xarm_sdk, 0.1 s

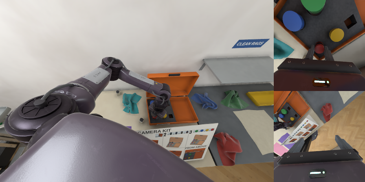R 379 -345 537, 0 0 -100, 0 -100 0, 110. L 400 52 63, 1 -1 -100, -17 -99 1, 33. Base. Head 32 54. Camera 117 36 734, 49 31 -81, 52 -85 0
right.set_servo_cartesian([378.9, -345.0, 536.7, -179.9, 0.1, 0.0])
right.set_gripper_position(850)
left.set_servo_cartesian([399.7, 51.7, 63.1, 179.6, -0.4, -9.7])
left.set_gripper_position(252)
base.move(0.0, 0.0, 0.0)
head.move(31.5, 54.4)

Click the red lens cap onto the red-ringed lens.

right.set_servo_cartesian([379.3, -344.8, 536.7, -179.9, 0.1, 0.0])
left.set_servo_cartesian([400.7, 54.3, 59.6, 179.9, -0.1, -9.6])
left.set_gripper_position(155)
base.move(0.1, 0.0, 0.0)
head.move(31.4, 54.3)
